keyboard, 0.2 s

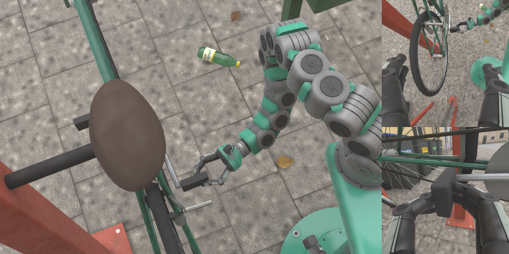R -68 1598 501, -81 8 -58, -58 4 81, 20, tips 0 -19 145, 12 17 145, -12 19 146. L 118 1064 160, -43 81 40, 89 29 36, 126, tips 0 75 145, 12 -74 147, -12 -74 147. Camera 2278, -6 92 39, 100 6 0

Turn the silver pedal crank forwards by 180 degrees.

R> a1 r25 w1 k7 e1 l4 x15
